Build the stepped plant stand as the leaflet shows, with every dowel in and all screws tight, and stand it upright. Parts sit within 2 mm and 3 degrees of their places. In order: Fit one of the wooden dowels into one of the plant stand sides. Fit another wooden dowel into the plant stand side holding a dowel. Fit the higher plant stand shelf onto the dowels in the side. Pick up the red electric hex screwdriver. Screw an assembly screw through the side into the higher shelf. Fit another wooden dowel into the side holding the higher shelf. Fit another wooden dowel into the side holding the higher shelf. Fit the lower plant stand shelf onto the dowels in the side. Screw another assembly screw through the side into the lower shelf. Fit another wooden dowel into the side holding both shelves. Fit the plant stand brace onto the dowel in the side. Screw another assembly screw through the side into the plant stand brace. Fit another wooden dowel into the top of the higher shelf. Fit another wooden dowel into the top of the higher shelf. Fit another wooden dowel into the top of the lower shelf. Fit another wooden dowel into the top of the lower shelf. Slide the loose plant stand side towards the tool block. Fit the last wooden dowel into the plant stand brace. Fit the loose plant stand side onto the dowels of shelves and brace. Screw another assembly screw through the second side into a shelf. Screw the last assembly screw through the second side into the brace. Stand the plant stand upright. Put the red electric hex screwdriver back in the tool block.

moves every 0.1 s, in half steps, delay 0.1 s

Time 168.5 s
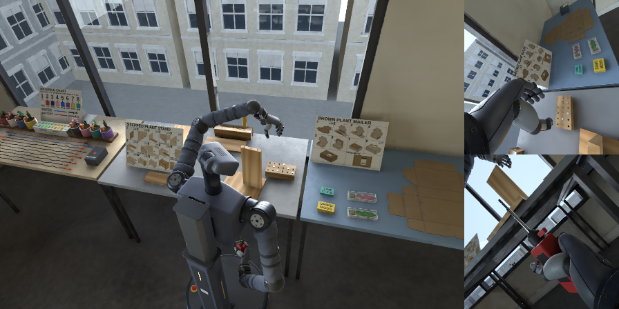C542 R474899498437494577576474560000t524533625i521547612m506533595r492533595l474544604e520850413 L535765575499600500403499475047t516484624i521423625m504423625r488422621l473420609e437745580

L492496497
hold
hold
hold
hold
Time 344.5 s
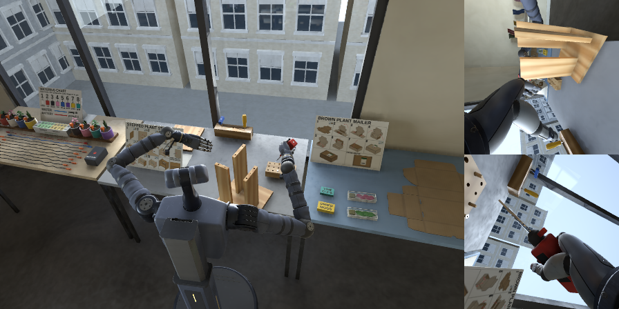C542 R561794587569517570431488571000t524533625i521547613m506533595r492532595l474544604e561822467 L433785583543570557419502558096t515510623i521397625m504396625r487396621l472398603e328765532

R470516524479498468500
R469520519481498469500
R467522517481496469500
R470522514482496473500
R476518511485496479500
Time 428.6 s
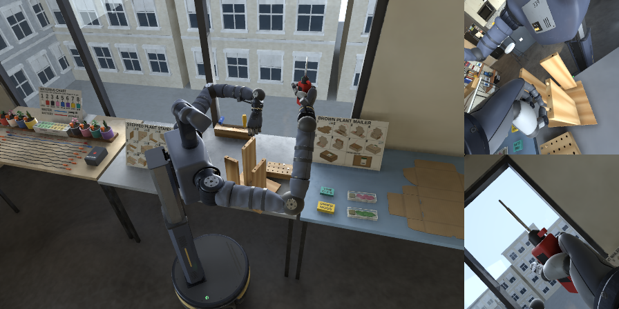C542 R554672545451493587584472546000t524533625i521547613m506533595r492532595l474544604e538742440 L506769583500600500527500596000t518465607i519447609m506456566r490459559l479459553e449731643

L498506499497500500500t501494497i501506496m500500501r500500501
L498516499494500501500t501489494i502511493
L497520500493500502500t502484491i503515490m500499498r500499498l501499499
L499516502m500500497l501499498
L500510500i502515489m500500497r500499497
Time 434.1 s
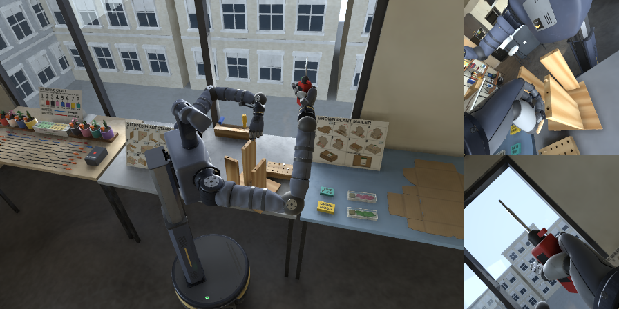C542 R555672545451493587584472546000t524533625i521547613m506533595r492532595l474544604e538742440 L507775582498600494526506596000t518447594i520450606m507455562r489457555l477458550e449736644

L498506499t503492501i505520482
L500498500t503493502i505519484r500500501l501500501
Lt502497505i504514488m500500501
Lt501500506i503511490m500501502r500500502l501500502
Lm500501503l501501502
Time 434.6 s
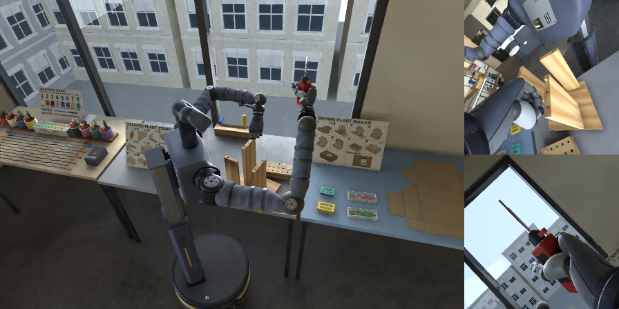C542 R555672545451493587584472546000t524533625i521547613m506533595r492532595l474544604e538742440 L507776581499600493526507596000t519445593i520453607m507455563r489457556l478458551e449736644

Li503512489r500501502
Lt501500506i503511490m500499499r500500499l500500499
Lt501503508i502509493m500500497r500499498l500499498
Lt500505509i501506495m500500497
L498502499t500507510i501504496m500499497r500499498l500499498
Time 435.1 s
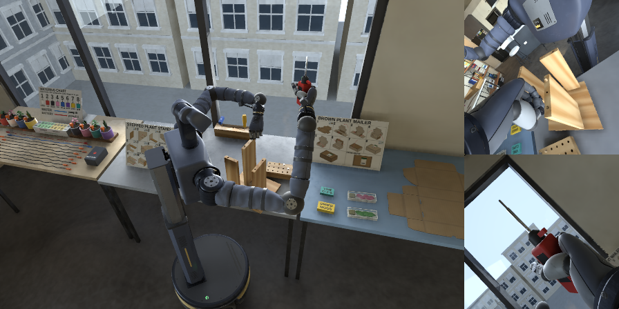C542 R555672545451493587584472545000t524533625i521547613m506533595r492532595l474544604e538742440 L507776581499600493526507596000t519445594i520453607m507455563r490457556l478459551e449736644

L498506499t499509510i500502497m500499497r500499498l500499498
L498508499t499512511i500500498m500499498r500499498
L500506500t499513511i500498499m500501503r500501501l501501502
Lt499512511m500501507r500502505l501502505
Li500500499m500501509r500503507l501502506
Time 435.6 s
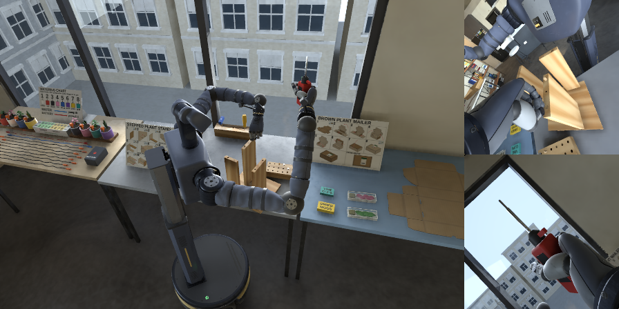C542 R555672545451493587584472545000t524533625i521547613m506533595r492532595l474544604e538742440 L507777581499600493526507596000t519448596i519450609m507455561r490457555l478458550e449736644

Lt499509510i500502498m500501506
hold
Lt499510509i500501497
Lt499510509m500500501r500500501l501500501
Lm500500502l501501501
Lr500500501
Lt499509509
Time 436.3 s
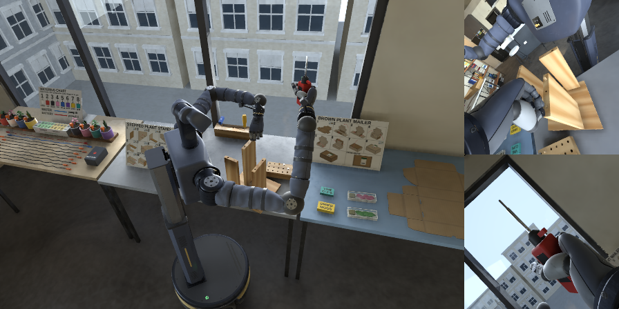C542 R555672545451493587584472546000t524533625i521547613m506533595r492532595l474544604e538742440 L507777581499600493526507596000t518448596i519449609m507457570r490459562l479461556e449736644

Lm500499500
hold
Li501502497r500500499
hold
hold
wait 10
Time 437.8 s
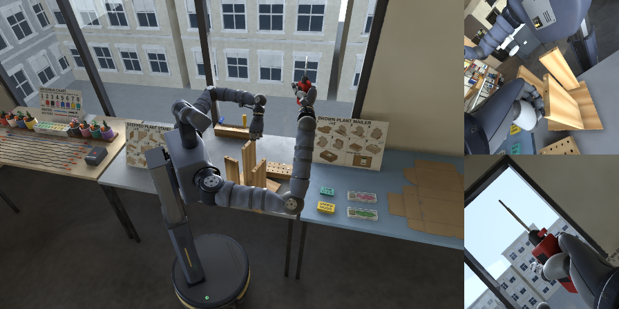C542 R555672545451493587584472545000t524533625i521547613m506533595r492532595l474544604e538742440 L507777581499600493526507596000t519448596i519449609m507456570r490459562l479461556e449736644

hold
hold
hold
hold
hold
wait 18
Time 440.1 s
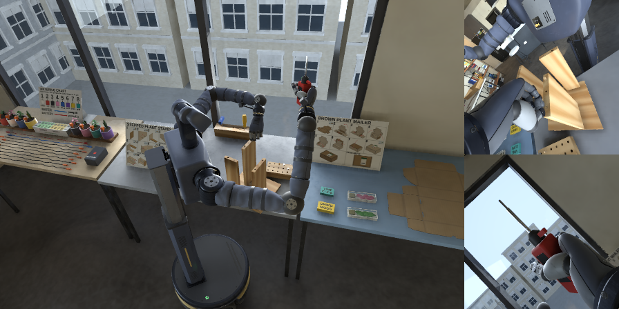C542 R555672545451493587584472545000t524533625i521547613m506533595r492532595l474544604e538742440 L507777581499600493526507596000t519448596i519449609m507456570r490459562l479461556e449736644

hold
hold
hold
hold
hold
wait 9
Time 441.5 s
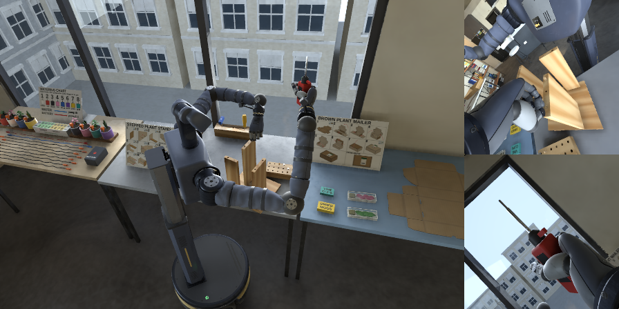C542 R555672545451493587584472545000t524533625i521547613m506533595r492532595l474544604e538742440 L507777581499600493526507596000t519448596i519449609m507456570r490459562l479461556e449736644

hold
hold
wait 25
L497476500t499510509i500501497r500500501
L497454500t499514510i500496498m499500502r500500502l500500501
L500442500t499519510i499490498l500500502
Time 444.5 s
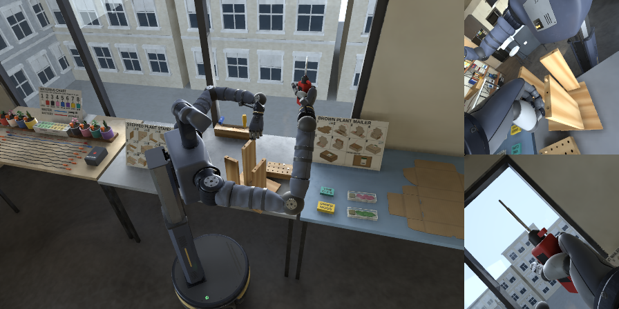C542 R555672545451493587584472546000t524533625i521547613m506533595r492532595l474544604e538742440 L507772581499600493526507596000t519449597i519449610m507456570r490459563l479461557e449735644

L498442499t499519509i498488498r500500502
L498446499t500516507i499492498m500500502r500500502l500500502
L498454499t500507502m500500502r500500502
L500472500
Lm500500501
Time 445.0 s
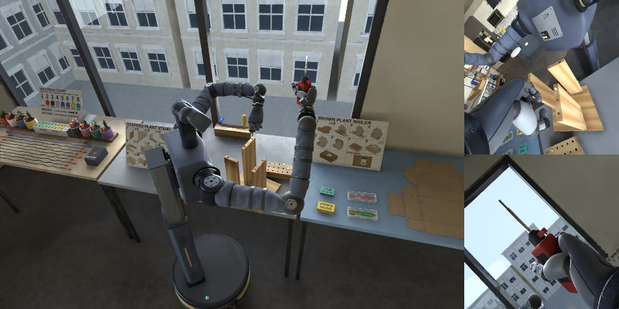C542 R555672545451493587584472545000t524533625i521547613m506533595r492532595l474544604e538742440 L507760581499600493526507596008t518469607i518436608m506456573r490459565l478461559e450730643

L498498499
hold
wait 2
L528516500507494498500
L556536501514488496500
L570556500515484494500
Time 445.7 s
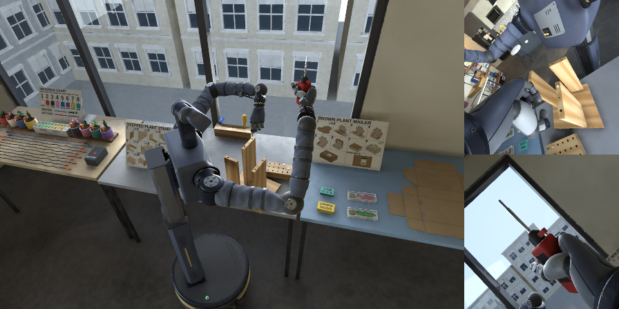C542 R554672545451493587584472546000t524533625i521547613m506533595r492532595l474544604e538742440 L513763582500600498522502598008t518470607i518436608m506456574r490459566l478461559e454730641

L571570498514484496500
L565580499511486496500
L557584500507486495500
L552586499505484494500e527524486
L551590497504486495500
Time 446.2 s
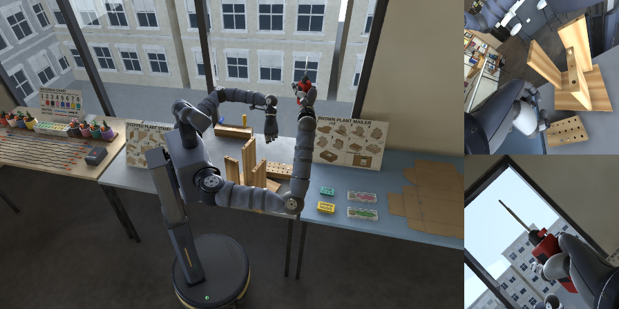C542 R555672545451493587585472545000t524533625i521547613m506533595r492532595l474544604e538742440 L530784582503600507508493599008t518470607i518436608m506456574r490459566l478461559e464735636

L549592496503486497500
L548592495500486497500
L547592496500484497500
L545592498498484499500
L544592497496484499500
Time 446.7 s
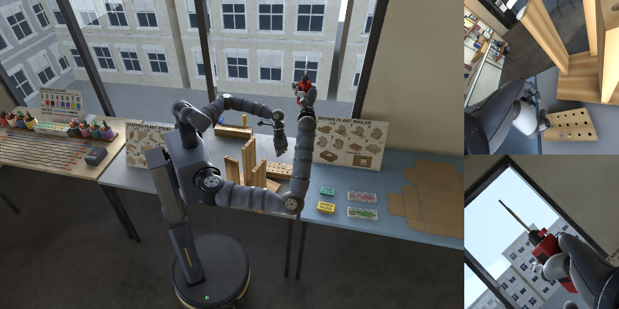C542 R555672545451493587585472545000t524533625i521547613m506533595r492532595l474544604e538742440 L543809581502600508494492600008t518470607i518436608m506456574r490459566l478461559e472747630

L545592495494484498500
L546594494493482499500
L546590494493482502500
L538578495493484502500
L529560495494486501500
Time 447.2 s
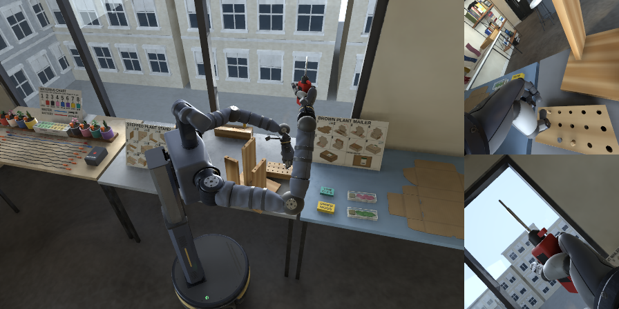C542 R555672545451493587585472545000t524533625i521547613m506533595r492532595l474544604e538742440 L555833579499600502479498598008t518470607i518436608m506456574r490459566l478461559e480762619

L515532497496492499500
L506510499
hold
hold
hold
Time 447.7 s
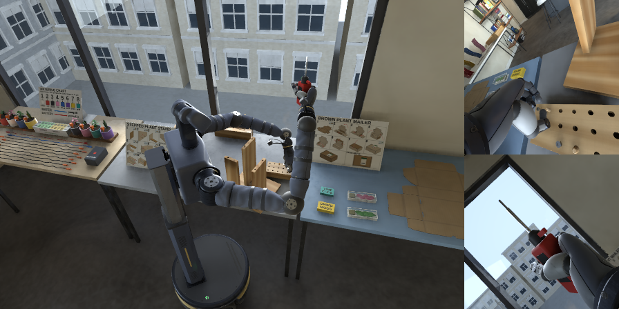C542 R555672545451493587584472545000t524533625i521547613m506533595r492532595l474544604e538742440 L557837579500600500475500597008t518470607i518436608m506456574r490459566l478461559e481765616

hold
hold
hold
L500496500
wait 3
L497514500
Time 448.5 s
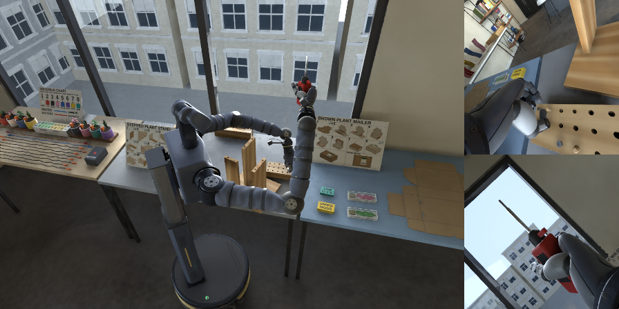C542 R555672545451493587584472546000t524533625i521547613m506533595r492532595l474544604e538742440 L557837579500600500475500597008t518470607i518436608m506456574r490459566l478461559e481765616

L497528500
L498532499
L500526497
L500514500
hold
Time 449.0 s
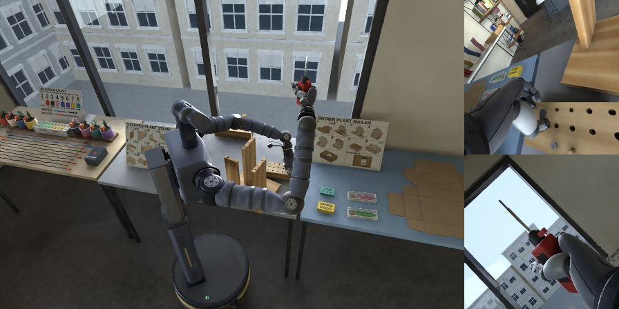C542 R555672545451493587584472546000t524533625i521547613m506533595r492532595l474544604e538742440 L557843579500600500475500597008t518470607i518436608m506456574r490459566l478461559e482768614

hold
hold
Lt500495500i500505500
hold
Li501505500
Li501505500
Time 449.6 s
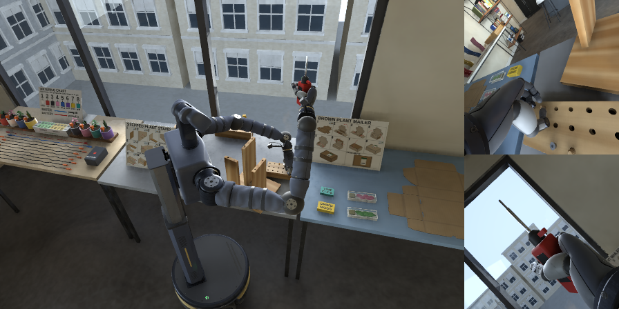C542 R555672545451493587584472545000t524533625i521547613m506533595r492532595l474544604e538742440 L557844579500600500475500597004t518466607i518439608m506456574r490459566l478461559e482768614

Li501505500
Lt500499500i500505500
Lt500498500i500505500
Lt500497500
Lt500500498i500502498
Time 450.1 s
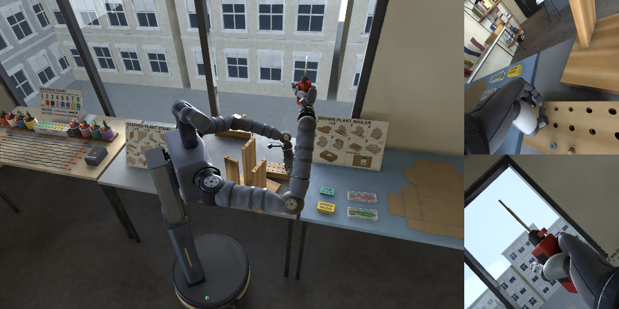C542 R555672545451493587584472545000t524533625i521547613m506533595r492532595l474544604e538742440 L557843579500600500475500597000t518464607i519446609m506456574r490459566l478461559e482768614

Lt500497497i501504497m500500498r500500498l501500498
Lm500500497r500500497
Lt501495498i501505498m500500497l501500497
Lt501496498i501504498m500500497r500500497
Lt500497499i500502499m500500497r500500497l500500498
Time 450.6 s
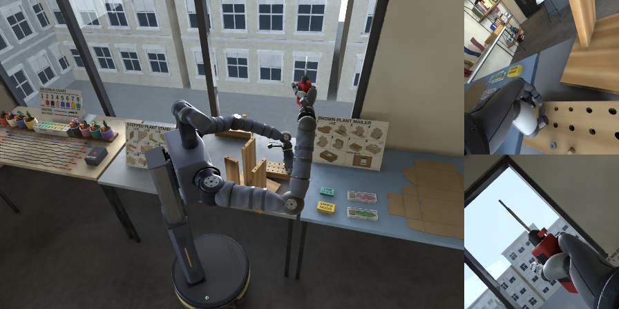C542 R555672545451493587584472545000t524533625i521547613m506533595r492532595l474544604e538742440 L557843579500600500475500597000t518465606i519447608m506456571r490460563l479461557e482768614

Lm500500497l500499498
Lr500499498
L500492500r500499499
L500476500
L499456502
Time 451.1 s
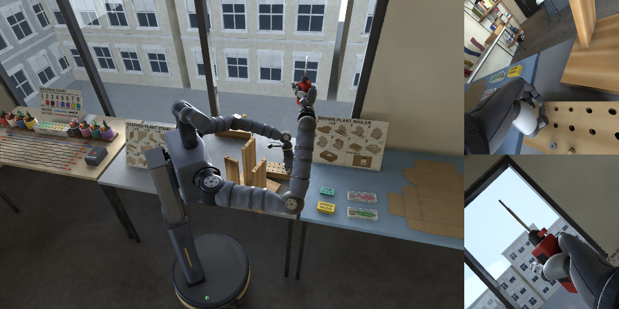C542 R555672545451493587584472545000t524533625i521547613m506533595r492532595l474544604e538742440 L557842579500600500475500597000t517464606i519446608m506456568r490459560l479460554e482767615

L497438500
L486426502500502500500
L468416505500506500500
L450412508500508500500
L441410506500510500500
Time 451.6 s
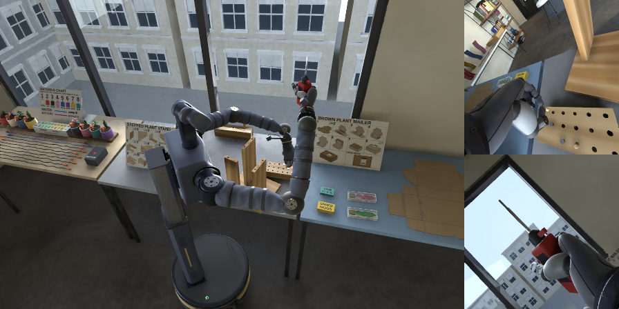C542 R555672545451493587584472546000t524533625i521547613m506533595r492532595l474544604e538742440 L553824580500600500478500598000t517464606i519446608m506456568r490459560l479460554e476756626

L441408504499512502500i501504498
L443406500499514502500t501496499m500500499
L447404496499514502500t501496498i501505497r500499499l500499499
L449404493499514502500t501495498m500499498r500499498l500499498
Re501498498 L451402491499516502500m500499498e476450517
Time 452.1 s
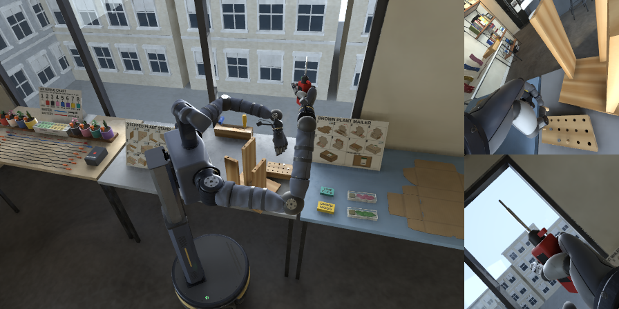C542 R555672545451493587584472546000t524533625i521547613m506533595r492532595l474544604e538742440 L539801580501600500488500599000t518464607i519446608m506456567r490459560l479460554e467745634

L451402491499518502500m500499498r499499498l500500498
L448404491500520503500m500500498
L444408493500522503500
L434420498500526500500
L417442510500530500500
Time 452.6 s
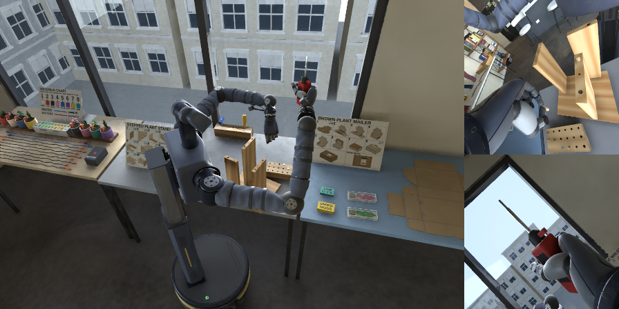C542 R555672545451493587584472546000t524533625i521547613m506533595r492532595l474544604e538742440 L523774578500600500508500600000t518464607i519446608m506455564r489457557l478459552e459732639

L412468519499528502500
L423492525499522502500
L448504520500514503500
L477506510500506503500
Lt500496498r500500499
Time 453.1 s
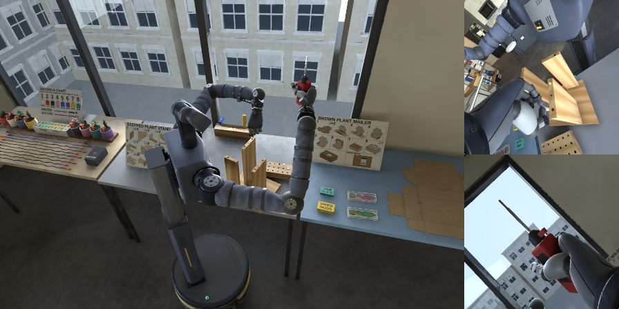C542 R554672546451493587584472546000t524533625i521547613m506533595r492532595l474544604e538742440 L505768583501600500527500596000t518464607i519446608m506455564r489457557l478459552e448732644

Lt500497499i501503498m500500501r500501500l501500501
Lm500501502r500501502l501500502
Lm500501503
Lr500500502l500501502
hold
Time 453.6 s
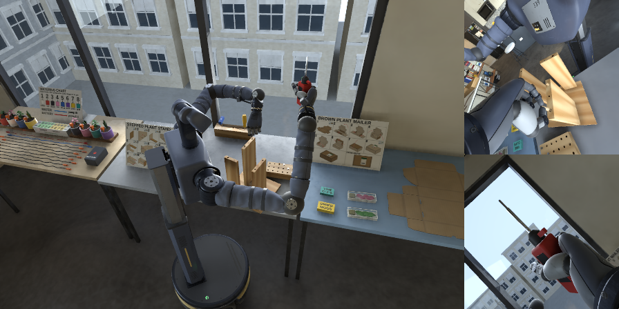C542 R554672545451493587584472546000t524533625i521547613m506533595r492532595l474544604e538742440 L505769583500600500527500596000t518464607i519446608m506456566r490458559l479459553e449732644

hold
L501504498497500500500
L500508500496500502500
L499508502496500502500
L499508502494500501500
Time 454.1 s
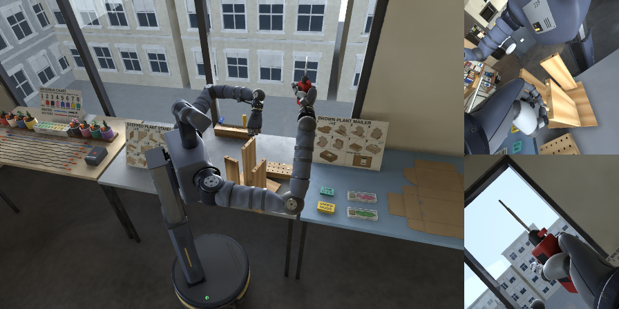C542 R555672545451493587584472545000t524533625i521547613m506533595r492532595l474544604e538742440 L505770582499600498527502596000t518464607i519446608m506456567r490458560l478460554e449734644

L500506500
hold
hold
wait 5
L498504499t501494497i501506496m500500502r500501501l501500501
L497510500t502489494i502511493m500500501r500501500l501500500
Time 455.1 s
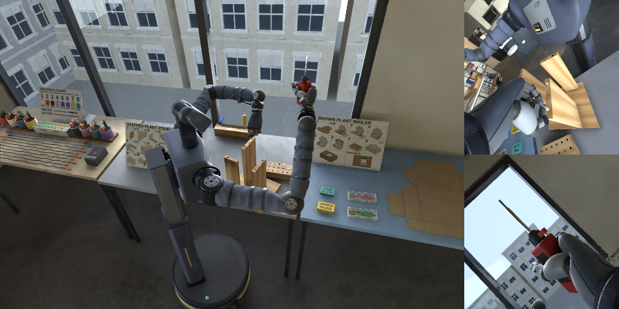C542 R555672545451493587584472545000t524533625i521547613m506533595r492532595l474544604e538742440 L505771582499600496527504596000t518464607i519446608m506456567r490458560l478460554e448734644

L497510500t502484491i503515490m500499499r500500498l501499499
L498508499m500500497l500499498
Lm500500497r500499497l500499498
Lt502481488i504517487m500500497l500499498
Lt503478486i505520484m500499498r500499498
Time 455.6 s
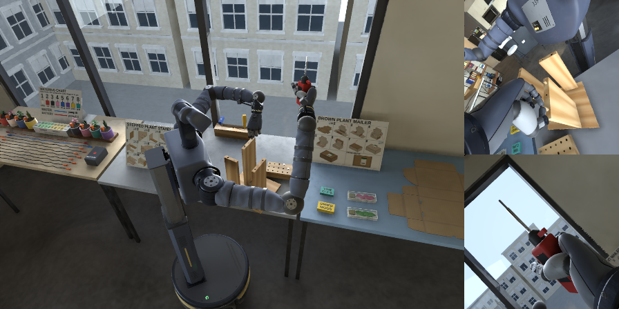C542 R554672545451493587584472546000t524533625i521547613m506533595r492532595l474544604e538742440 L505772582499600496527504596000t518464607i519447608m507456565r490458557l478459552e448735644

Lt503475483i505522481
L500504500t504472479i507525477m500499499r500499499
L500508500t504470476i507527474
L498512499
L498516499t505470476
L498518499
